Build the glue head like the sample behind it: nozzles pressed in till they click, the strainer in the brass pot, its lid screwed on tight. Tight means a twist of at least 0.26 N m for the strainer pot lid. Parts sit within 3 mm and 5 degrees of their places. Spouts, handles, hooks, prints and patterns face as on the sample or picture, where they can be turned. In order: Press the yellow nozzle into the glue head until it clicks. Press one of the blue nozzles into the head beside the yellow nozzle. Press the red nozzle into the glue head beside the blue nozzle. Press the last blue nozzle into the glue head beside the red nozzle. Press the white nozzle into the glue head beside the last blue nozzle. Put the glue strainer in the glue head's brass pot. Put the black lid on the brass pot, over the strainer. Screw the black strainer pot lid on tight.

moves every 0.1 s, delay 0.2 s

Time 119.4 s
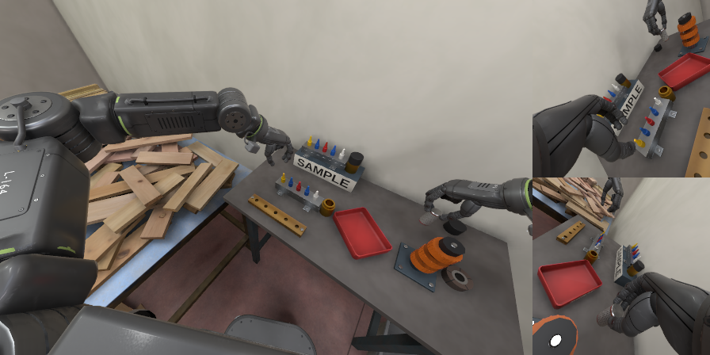C547 R599590308498600504450496587017t513523604i520553606m505552605r492534548l482534544e626550214 L509585347507600503409508460027t513481604i520441605m506441605r492466556l482467550e413538312

R434504527501513500500e495511561
R434508527501513500500e490510566
R434510527501513501500
R437513526501512501500t500510498r500501500
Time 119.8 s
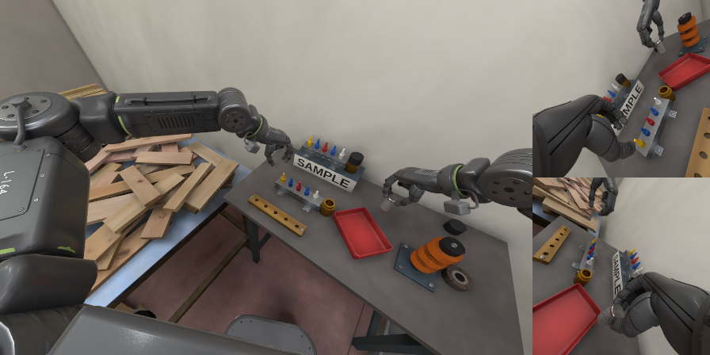C547 R577590318499600504462496593017t513523604i520553606m505552605r492534547l482535543e627554231 L509585347507600503409508460027t513481604i520441605m506441605r492466556l482467550e413538312

R443516524501511501500
R455519518500508500500
R471520511500505500500
R486516504
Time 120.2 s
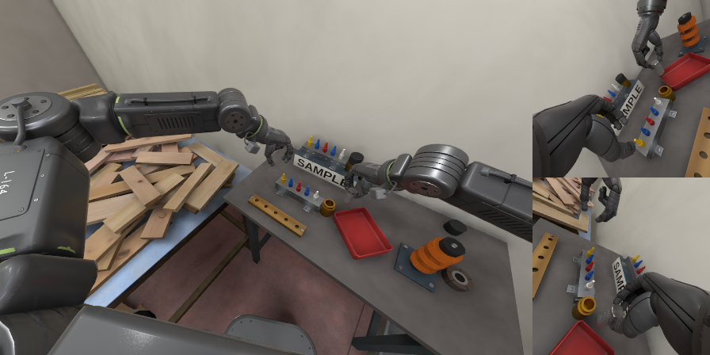C547 R556595327499600505476495597017t512523604i520553606m505552605r492535547l482535543e621559254 L509585346507600503409508460027t513481604i520441605m506441605r492466556l482467550e413538312

R495510501
hold
hold
hold
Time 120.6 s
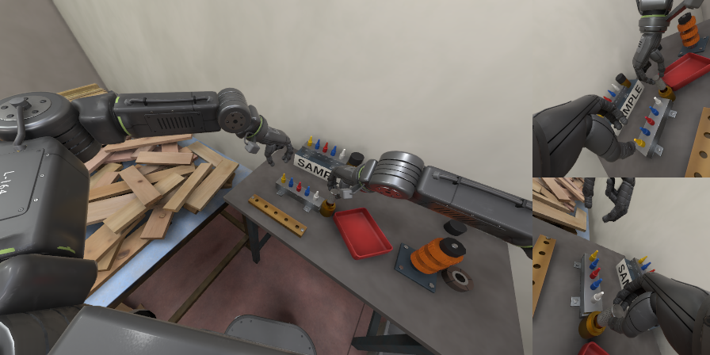C548 R549600330499600505480495598017t512523604i520553606m505552605r492535547l482535543e617563262 L509585346507600503409508460027t513481604i520441605m506441605r492466556l482467550e413538312

hold
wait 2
R501499498
hold
hold
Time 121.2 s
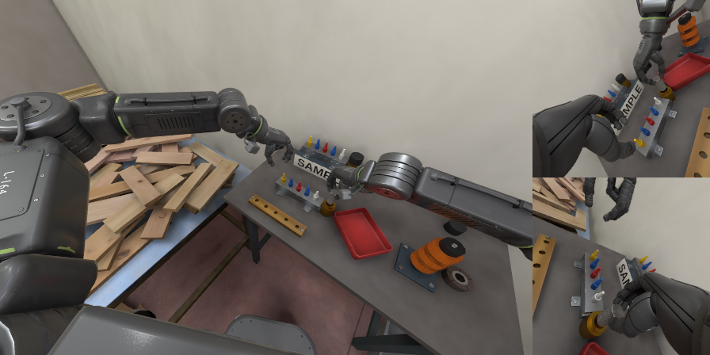C547 R549601330499600505480495598017t512523604i520553606m505552605r492535547l482535543e617563262 L509585346507600503409508460027t513481604i520441605m506441605r492466556l482467550e413538312

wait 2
R499502500
R499504500
R499507500
R500507499
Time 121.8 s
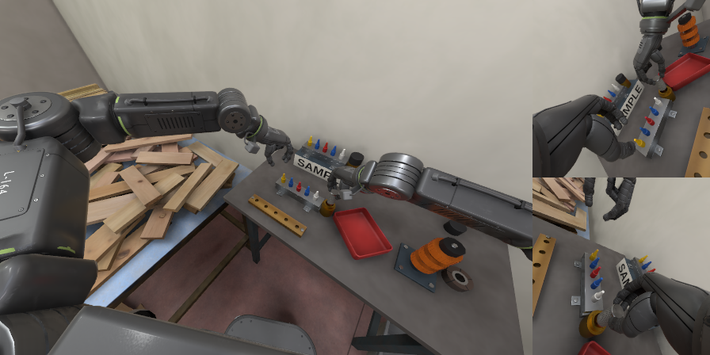C547 R549601330499600505480495598017t512523604i520553606m505552605r492535547l482535543e617563261 L509585346507600503409508460027t513481604i520441605m506441605r492466556l482467550e413538312

R500507499
R500507499
hold
hold
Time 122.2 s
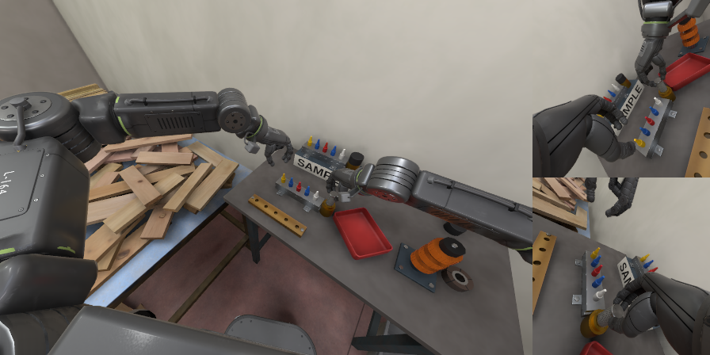C547 R549603330499600505480495598017t512523604i520553606m505552605r492535547l482535543e617564261 L509585346507600503409508460027t513481604i520441605m506441605r492466556l482467550e413538312

hold
hold
R499504499
R499510499
R499515499
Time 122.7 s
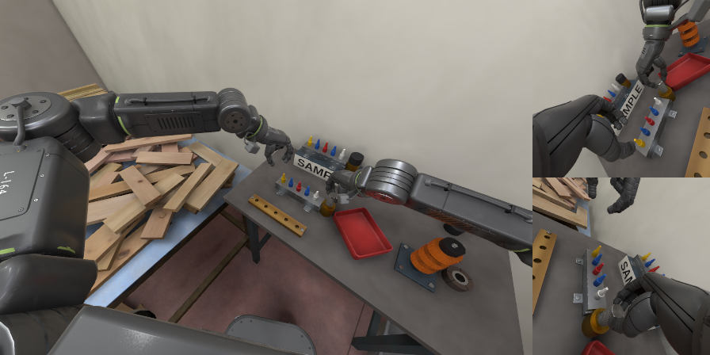C547 R549605330499600505480495598017t512523604i520553606m505552605r492535547l482535543e617565261 L509585346507600503409508460027t513481604i520441605m506441605r492466556l482467550e413538312

R500517499e499505500
R500516499
R500512499
hold
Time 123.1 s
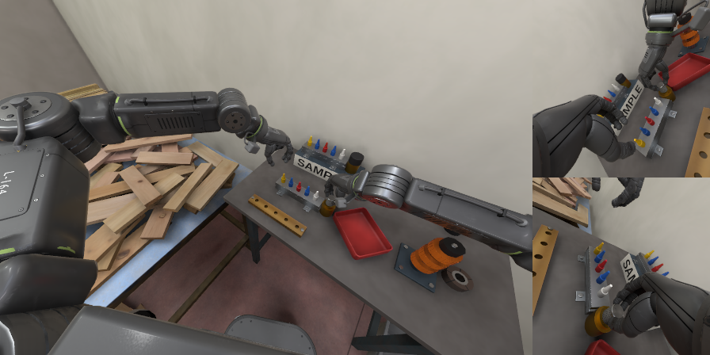C547 R549609330499600505480495598017t512523604i520553606m505552605r492535547l482535543e616567261 L509585346507600503409508460027t513481604i520441605m506441605r492466556l482467550e413538312

hold
hold
Rt502509498r499501500
hold
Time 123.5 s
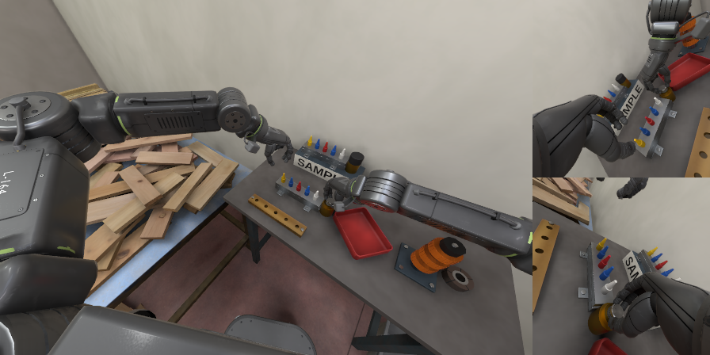C547 R549612330499600505480495598017t512523604i520553606m505552605r492535547l482535543e616567261 L509584346507600503409508460027t513481604i520441605m506441605r492466556l482467550e413538312

hold
Rt500505499i500497499m500498499
Rt499500500i500499500m500501500r501499500
Rt499499500i500501500
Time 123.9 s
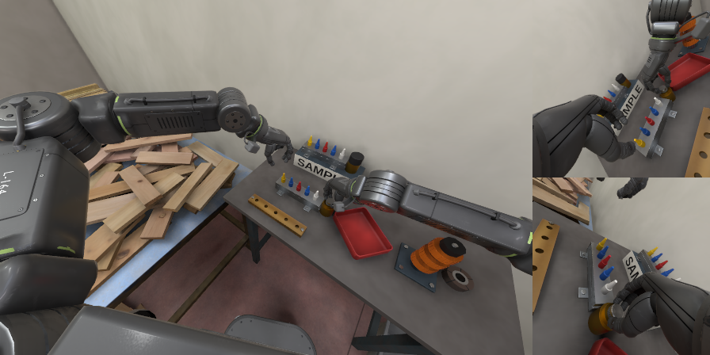C547 R549612330499600505480495598017t513522604i520553606m505552605r491536547l482535543e616567261 L509584346507600503409508460027t513481604i520441605m506441605r492466556l482467550e413538312

Rt499499500i500502500m500502500
R500493499t500498500i500503500m500502500
R501485498t500497500i500503500m500503500
R508472497501499500500t500492500i500509500m500510500r499500502l500499503
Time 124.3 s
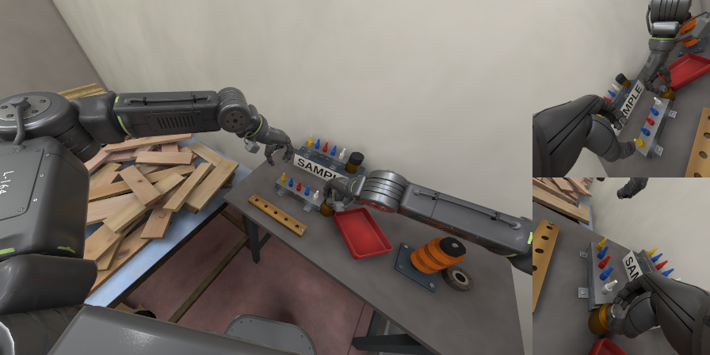C547 R549612330499600505480495598021t512521605i520554606m505554605r492535547l482535543e616567261 L509584346507600503409508460027t513481604i520441605m506441605r492466556l482467550e413538312

R518465496501496499500t500488500i500514500m500515500r500499503
R536470493501493498500t500484500i500517500m500518500r500498504l501499505
R551481490501489497500i500513500r500499505
R563492488501487496500t500494500l500500502
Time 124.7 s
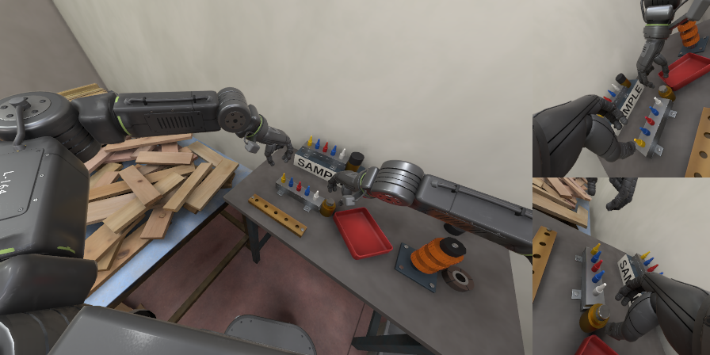C548 R553603330499600506478494597042t512512605i520566606m505566606r492535550l481534545e618564259 L509584346507600503409508460027t513481604i520441605m506441605r492466556l482467550e414538312

R568498487501486496500l500500501
R569501487501485496500r500500502l500500501
R569501487501485496500m501501500
R569501487501485496500
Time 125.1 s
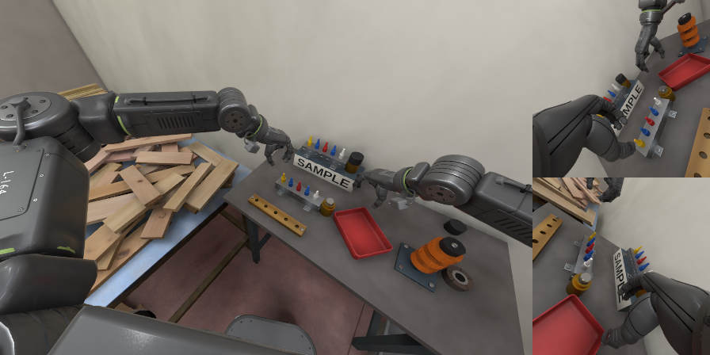C547 R573601326502600506463495593060t512503605i520575606m505575605r492534554l482534548e625559243 L509584346507600503409508460027t513481604i520441605m506441605r492466556l482467550e413538312

R569501487501485496500r500500501l500500501
R569502487501485496500
R569502487502485496500
R569502487502485496500l500499501
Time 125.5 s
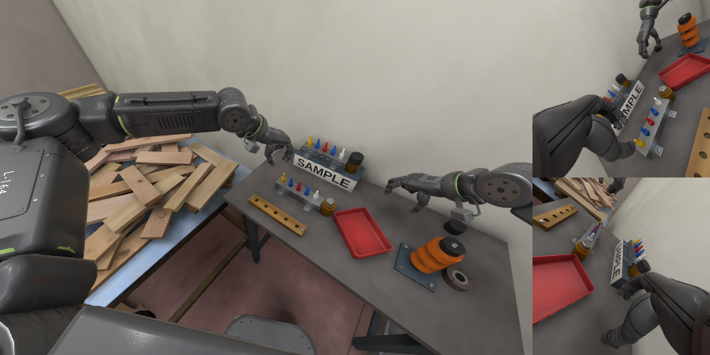C547 R597601322505600508448496585060t512503605i520576606m506576605r492534555l482534549e627556229 L509584347507600503409508460027t513481604i520441605m506441605r492466556l482467550e413538312

R569501487501485495500
R568501487501485495500
R567503487501485495500
R561509488501487496500
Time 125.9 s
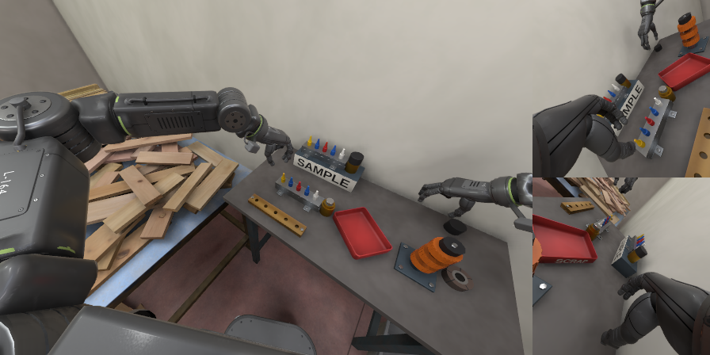C547 R620602317508599510434497575060t512503605i520576606m506576605r492534556l482533550e627554223 L509584347507600503409508460027t513481604i520441605m506441605r492466556l482467550e413538312

R551517489501489496500e500505516
R534521492501492497500e499505514
R517520496e499504510
R506513498e500503508
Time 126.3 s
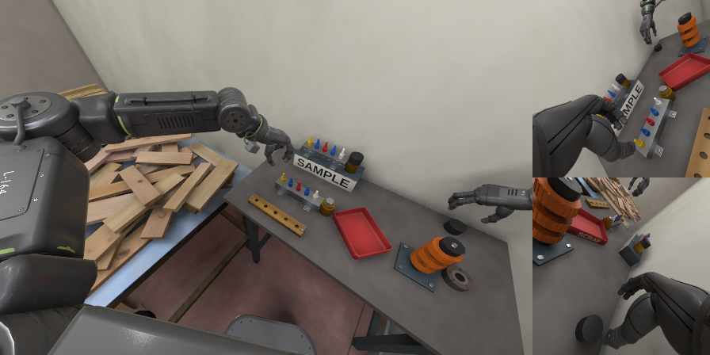C547 R640606313510599513424499565060t512503605i520576606m506576605r492534556l482533551e627556226 L509584347507600503409508460027t513481604i520441605m506441605r492466556l482467550e413538312

hold
hold
hold
hold
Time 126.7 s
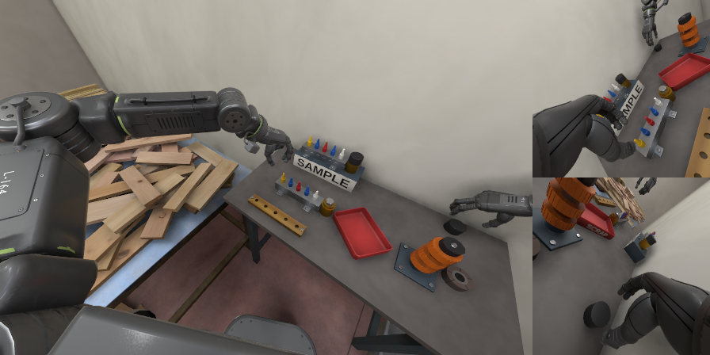C547 R643611313510598514422500562060t512503605i520576606m506576605r492534556l482533551e627557228 L509585346507600503409508460027t513481604i520441605m506441605r492466556l482467550e413538312

hold
hold
R497499499
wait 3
R499505499
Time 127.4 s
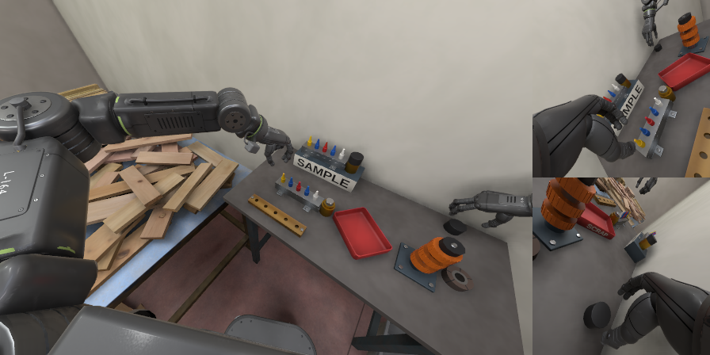C547 R643611313511598514422500562060t512503605i520576606m506576605r492534556l482533551e627557228 L509585346507600503409508460027t513481604i520441605m506441605r492466556l482467550e413538312

R499511499
R498519499
R498523499
R498522499
R499518499
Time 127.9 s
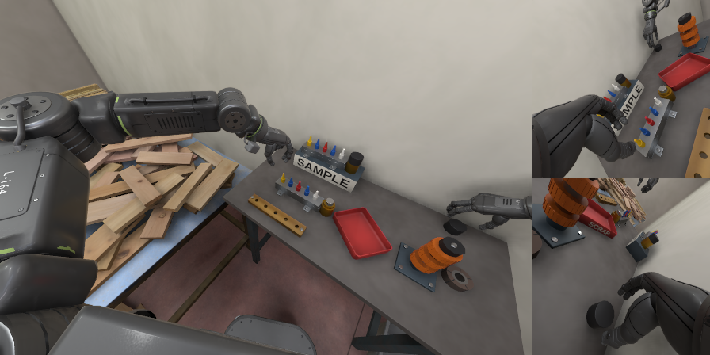C547 R643614313511598514422500562060t512503605i520576606m506576605r492534556l482533551e627557229 L509585347507600503409508460027t513481604i520441605m506441605r492466556l482467550e413538312

R499511499
hold
hold
hold
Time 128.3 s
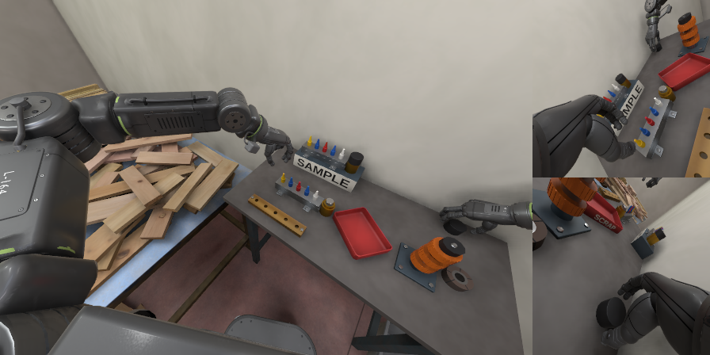C547 R643621313511598514422500562060t512503605i520576606m506576605r492534556l482533551e626559230 L509585346507600503409508460027t513481604i520441605m506441605r492466556l482467550e413538312

hold
Rt500504500i500498500m500495500
hold
Ri500498500m500495500
Rt500504500i500497500m500495500
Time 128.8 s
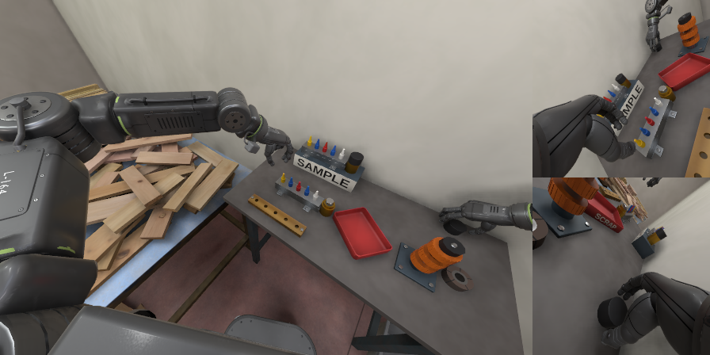C547 R643621313511598514422500562057t512505605i520575606m506574606r492534556l482533551e626559230 L509585347507600503409508460027t513481604i520441605m506441605r492466556l482467550e413538312

Rm500495500
Rt500504500i500497500m500495500
Rt500503500i500497500m500495500
Rt500504500i500497500m500494500
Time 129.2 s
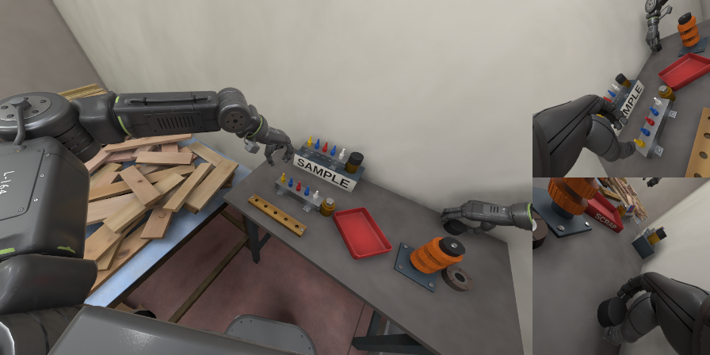C547 R643621313511598514422500562048t512509605i520572606m506567606r492534556l482533551e626559230 L509585346507600503409508460027t513481604i520441605m506441605r492466556l482467550e413538312

Rt500504500i500497500m500494500
Rt500504500i500496500m500494500
Rt500499500i500495500m500500499
Ri500494499
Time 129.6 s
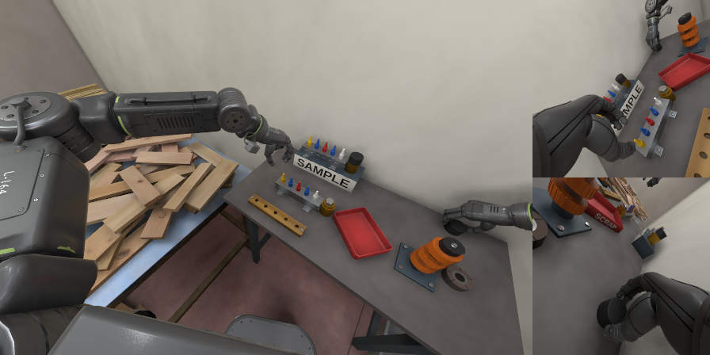C547 R643621313511598514422500562041t512511605i520568606m506562606r492534556l482533551e626559230 L509585346507600503409508460027t513481604i520441605m506441605r492466556l482467550e413538312

Ri500494499
Ri500494500
Rt500502500i500500501
Rt501509499i500499500m500497500r500500499l501500499
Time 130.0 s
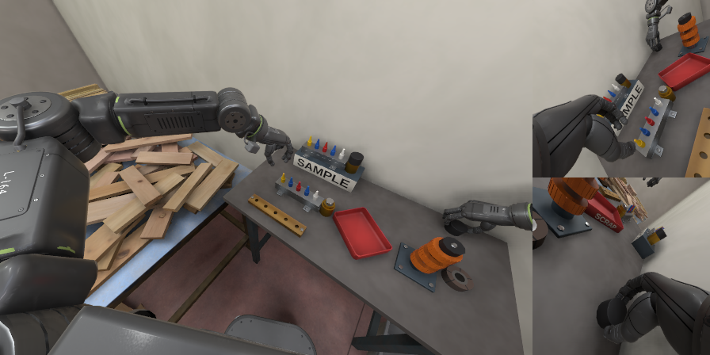C547 R643621313511598514422500562040t512510605i520562605m506563605r492534556l482533551e626559230 L509585346507600503409508460027t513481604i520441605m506441605r492466556l482467550e413538312

Rt501515498i499496499m499494499r500500497l501500498
Rt501516497i499493498m499493498
R499495499t501514498i499492498l501500498
R499488499t501515498i499489498m500491498r500500498l501500498
